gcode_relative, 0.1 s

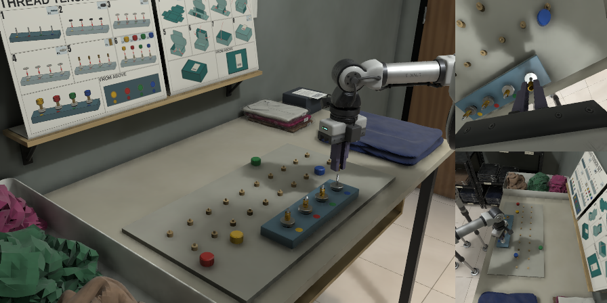R 582 -85 104, 1 0 -100, -14 -99 0, 11. Base. Camera -42 793 597, 70 -59 -40, -64 -77 0

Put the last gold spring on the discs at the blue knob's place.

G91 G1 X-1.2 Y1.3 Z0.1 A0.1 B0.2 C3.2 S8.9
